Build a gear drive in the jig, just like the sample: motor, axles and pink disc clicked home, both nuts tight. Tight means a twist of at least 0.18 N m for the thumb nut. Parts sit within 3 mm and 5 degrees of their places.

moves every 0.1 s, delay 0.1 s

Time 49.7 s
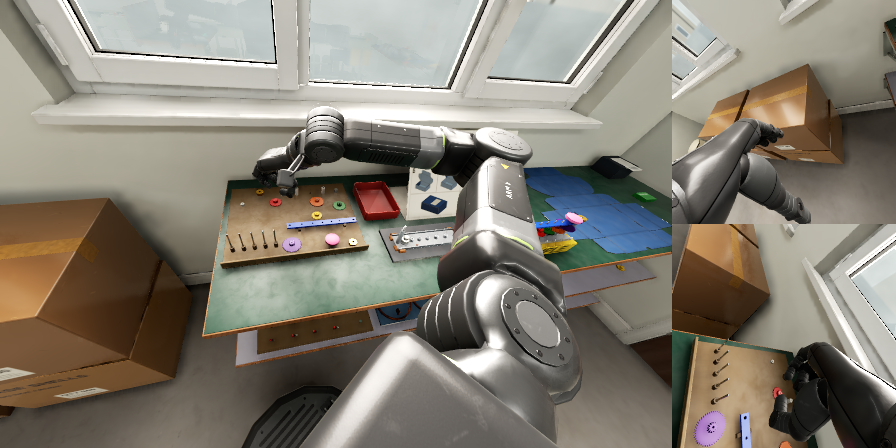C547 R475591359495599516409489540012t518528606i517566608m506543574r490540566l479539559e579548340 L391578255500600500571500429096t515512623i521394624m504394625r487393622l472396602e388544162 E454541

R495495490491503502500
R497497492494502501500
R499497495496501501500
R500498498
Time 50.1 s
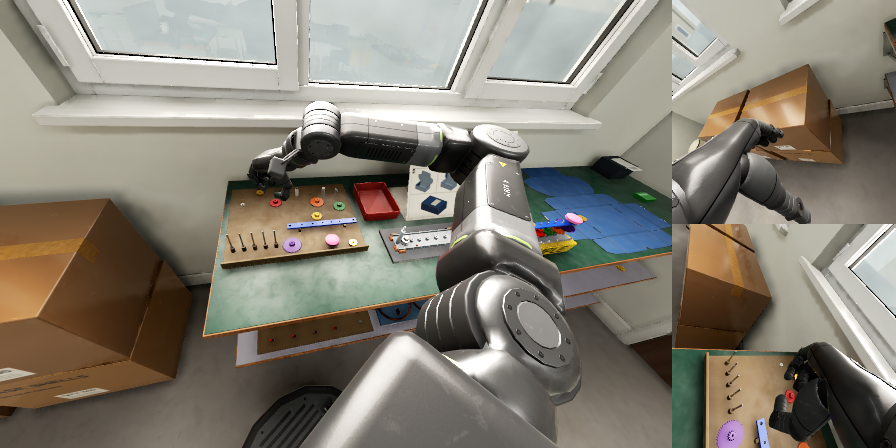C546 R473590355493600505411491545012t518528606i517566608m506543574r490540566l479539559e577548341 L391578255500600500571500429096t515512623i521394624m504394625r487393622l472396602e388544162 E454541

hold
hold
R500511499t500501501i500498500
R500524499t500505501i501495500
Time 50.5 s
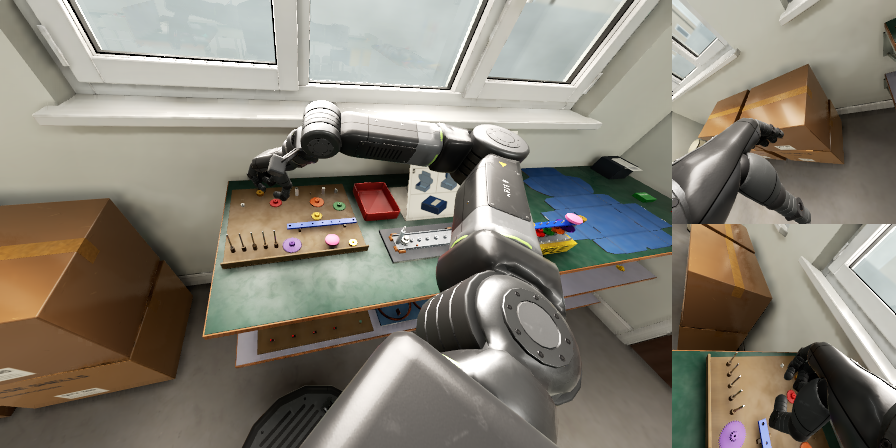C546 R473590355492600504411492545012t518528606i517566608m506543574r490540566l479539559e577548341 L391578255500600500571500429096t515512623i521394624m504394625r487393622l472396602e388544162 E454541

R501536499t500505500
R501540499
R501542499t500499499i500498499e497508501
R500540499501501501500t500503498i500495497m500500498r500500498l500500499
